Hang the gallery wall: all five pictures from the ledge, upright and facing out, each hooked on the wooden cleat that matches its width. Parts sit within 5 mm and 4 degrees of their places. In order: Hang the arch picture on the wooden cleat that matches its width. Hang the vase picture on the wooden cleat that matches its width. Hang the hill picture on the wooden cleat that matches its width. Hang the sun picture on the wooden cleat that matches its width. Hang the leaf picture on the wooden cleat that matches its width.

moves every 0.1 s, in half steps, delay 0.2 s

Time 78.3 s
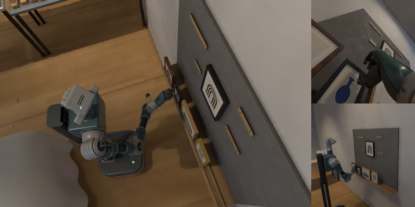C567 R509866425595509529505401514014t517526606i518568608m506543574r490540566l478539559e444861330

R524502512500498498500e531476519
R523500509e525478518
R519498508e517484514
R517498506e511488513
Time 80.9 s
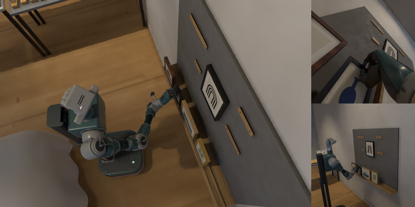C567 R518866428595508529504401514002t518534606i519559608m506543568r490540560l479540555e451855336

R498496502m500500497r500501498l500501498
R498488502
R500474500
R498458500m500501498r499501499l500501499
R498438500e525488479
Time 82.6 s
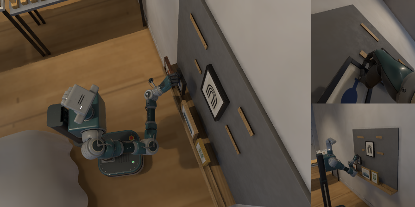C567 R523809423595509530506401510003t518534606i519558608m506545563r490542556l478542551e471840322

R527450506e518472510
R521460509e513478513
R511474507e508484510
R505486503
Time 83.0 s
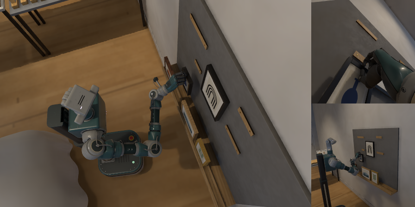C567 R530798421595508530506401510003t518534606i519558608m506545563r490542556l478542551e475834323

R502492502
hold
hold
hold
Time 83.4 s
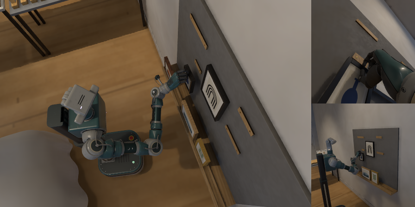C567 R532795422595508530506401510003t518534606i519558608m506545563r490542556l478542551e476833323

hold
R498490500
R500478500502500500500
R503460503
R505446503502502502500
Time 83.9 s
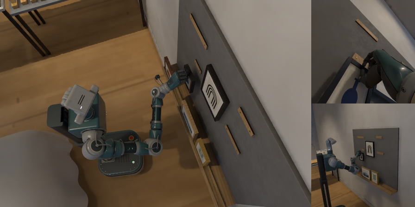C567 R532793422595508530506401509003t518534606i519558608m506545563r490542556l478542551e476832324

R507434504e517468516
R505430503504502501500e517464516
R507432504
R507440504
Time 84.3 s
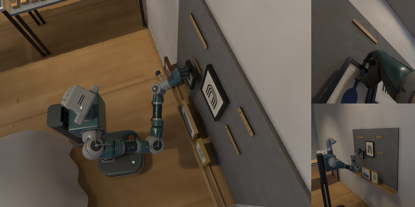C567 R534781422595509529507401507003t518534606i519558608m506545563r490542556l478542551e479826327

R507454504502500500500
R509472504
R513484505e509478504
R515492505e511476498
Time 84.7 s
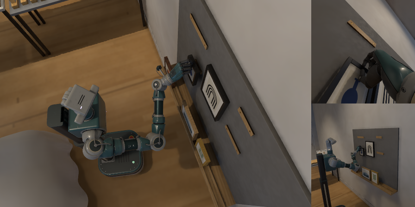C567 R536771423595509529507400506003t518534606i519558608m506545563r490542556l478542551e481822330

R517496506e510474500
R517498508e508478502
R515498505e506484501
R511500505e503490505
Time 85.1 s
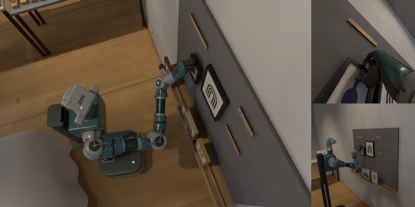C567 R540771424595509529507400506003t518534606i519558608m506545563r490542556l478542551e483817330

R505498503
Rt502509495r500501499
hold
hold
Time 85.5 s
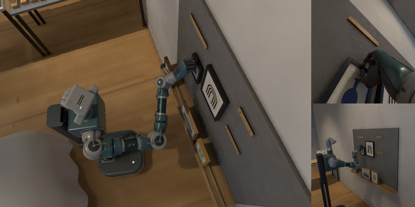C567 R542771425595509529507400506003t518533606i519558608m506545563r490543556l478542551e483816330

R503504503
R503510503
R503516503
R503520503
R504520501
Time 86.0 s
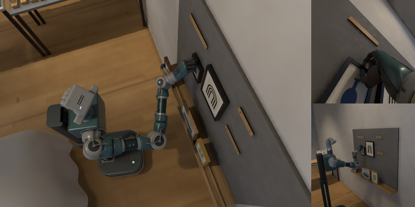C567 R542772425595508529507400506003t518533606i519558608m506545563r490543556l478542551e483816330

R504518501
R504512501
hold
hold
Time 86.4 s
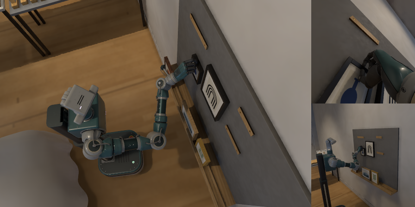C567 R542775425595508529507400506003t518534606i519558608m506545563r490543556l478542551e482818330

R498500502500500500500
hold
hold
hold
R496498501
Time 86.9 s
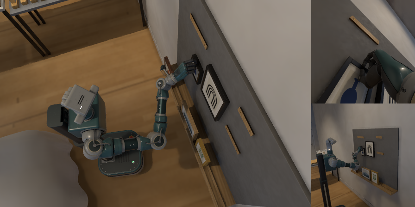C567 R541775425595508529507400505003t518533606i519558608m506545563r490543556l478542551e482818329

hold
hold
hold
Ri501491496
